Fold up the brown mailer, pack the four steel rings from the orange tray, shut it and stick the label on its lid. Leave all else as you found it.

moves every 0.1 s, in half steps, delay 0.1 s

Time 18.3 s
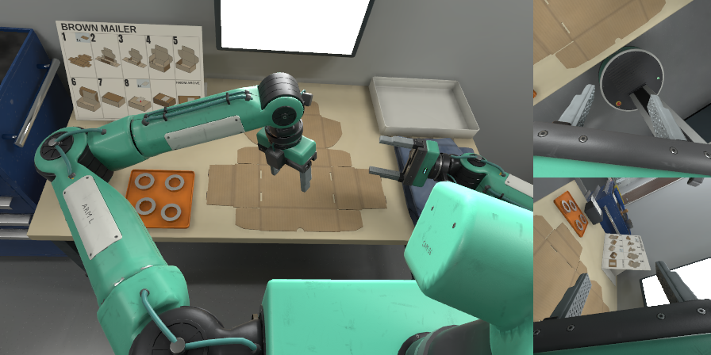C557 R580668381404507526501404528085e698648301 L527662354520597490575478437070e428633339

R488506505452538519500 L493514496508508499500
R490506502453538517500 L490514496508508499500
R495506503453538517500 L490516494511510499500
R496508505453538517500 L488520495511512499500
R493514505453538515500e489526506 L486524495513514501500
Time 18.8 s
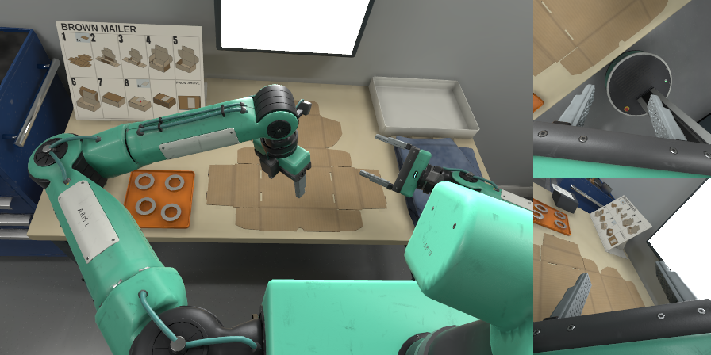C557 R578671383418512556533431565085e698652299 L525666353520598497569484429070e425635336

R492518506453540512500 L486528495516518503500
R491524513451538508500 L484532497519520503500
R489532522449538506500 L484534500520522504500
R482542530449538503500 L483540501520524507500
R477548533449538501500 L483544504519524509500
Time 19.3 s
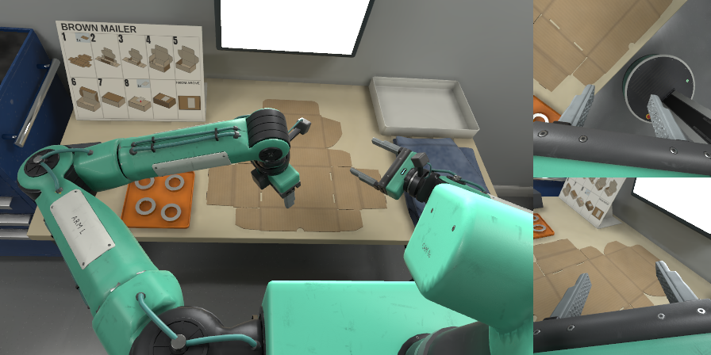C557 R575677388438535571563468571085e691659308 L521675353518598509555497417070e421639332

R473550537448538499500 L485546505519524511500
R468550536450538499500 L486546507518524513500e501522493
R464550529452540498500e412526580 L489546509518524516500
R460546521451542495500e405522579 L488546511518524516500
R457540513453544493500e397520575 L491544511517524514500
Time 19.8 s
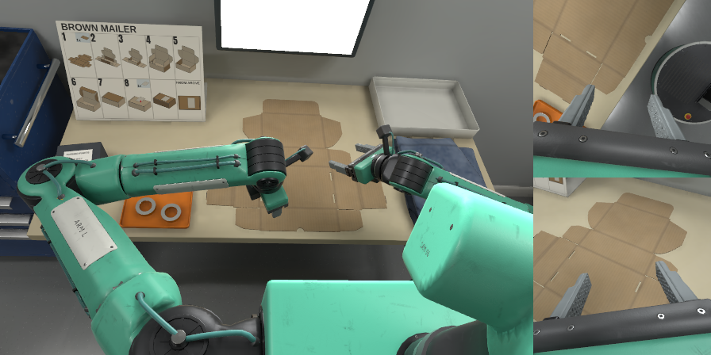C557 R568690396460564566583495555085e675665323 L518686355511597520536515408070e420643331

R452536503454544492500 L489546509515524516500
R450530491455544490500 L491544511517524517500
R449520482458544487500e389496560 L492542509515522519500
R454512476464540487500e401488552 L492538506512520516500
R463506476472530486500 L493530505511516512500
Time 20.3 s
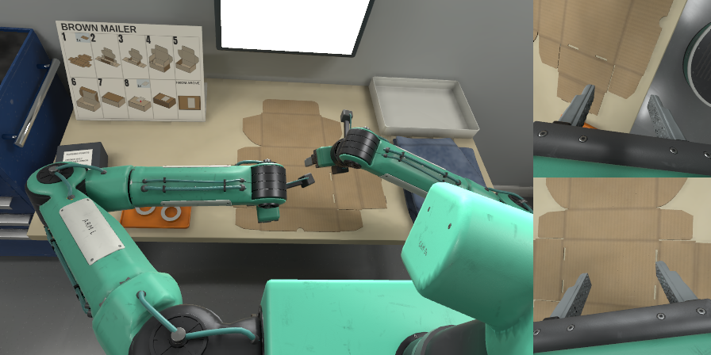C557 R553700396491591540599504514085e642668343 L515700358501594534510533406070e422647331

R479504482482516493500 L497516503506510508500
R494498492494506498500
hold
hold
hold
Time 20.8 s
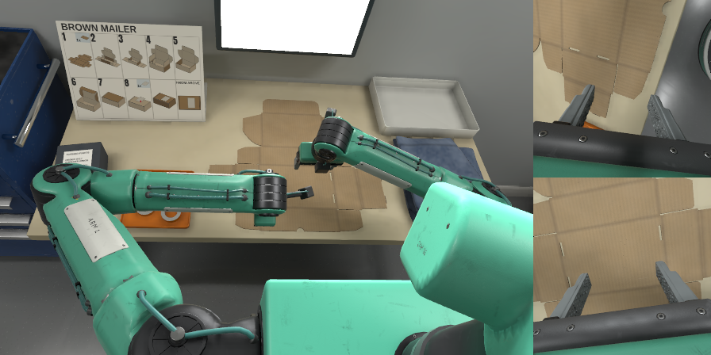C557 R549700393499595531600500502085e636668345 L514703359499593537502537407070e423647331

hold
L501498496
R503498497
hold
hold
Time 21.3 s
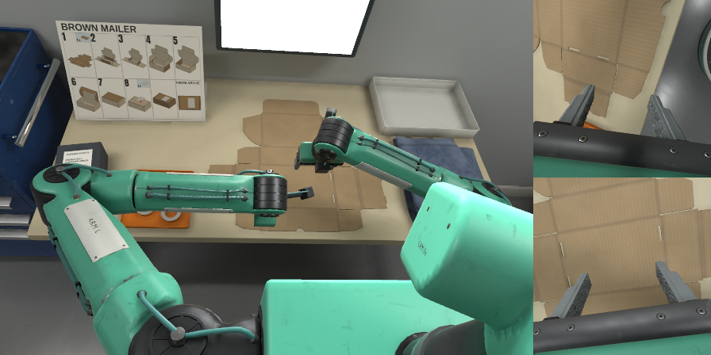C557 R550700393499595531600500503085e636668345 L514703359499593537502537407070e423647331

hold
R495518512 L507506482511500499500
R488538526500502500500 L514516462521500500500
R484558537 L520524446530502502500
R484568542 L523526440536502502500
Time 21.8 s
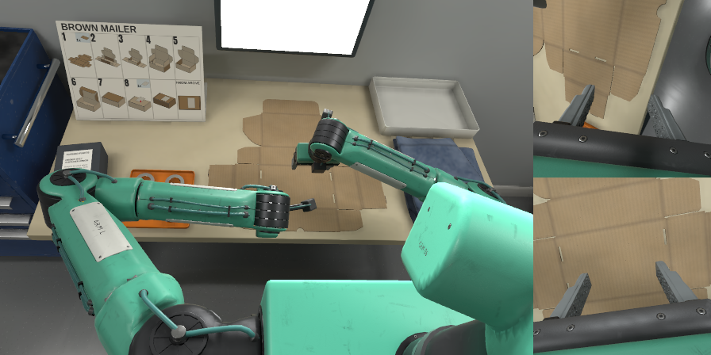C557 R548706397500595531600500502085e634669345 L516705354499589546502546411070e424650330

R487576542502502501500 L527528436538502499500
R491578537e471516496 L525526434538502499500
R495574527 L525526434538502502500e555568498
R500562518 L526524437538500502500e562566499
R501546508 L525522444534500501500e556562491
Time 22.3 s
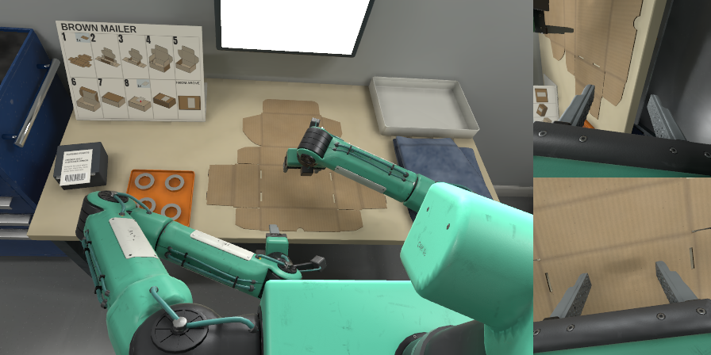C557 R545726406500595531600500500085e627674343 L522713338499568573500573432070e435667329

R502530501 L520516453527500500500e538556480
R501514498500500500500 L511508472e517534483
L502502489504500501500
L500500500
hold
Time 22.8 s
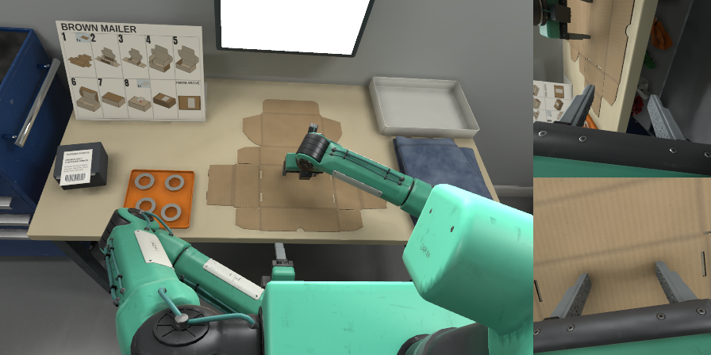C557 R545731407499595531600500501085e626676342 L525715330499556583500583444070e444679326

hold
hold
R503504487
R505504467
R505506449
R506506441
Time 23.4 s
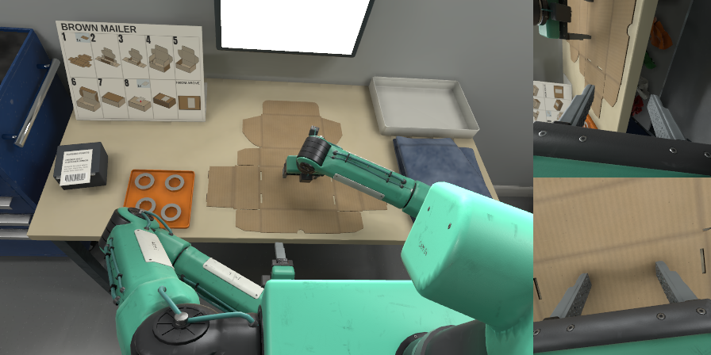C557 R545731404499595531600501500085e627677341 L525716330499556583500583444070e444679326

R507504440
R507506443
R506506441
R506506441
R507506440
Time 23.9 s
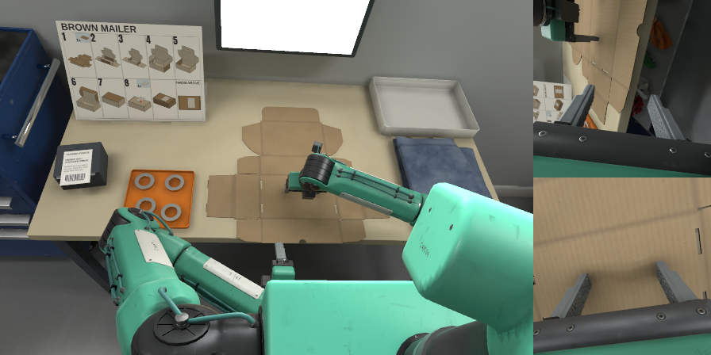C557 R547731389499595532600501500085e634681336 L525716330499556583500583444070e444679326

R506506441
R506506441
R506506441
R507506443
R506506441
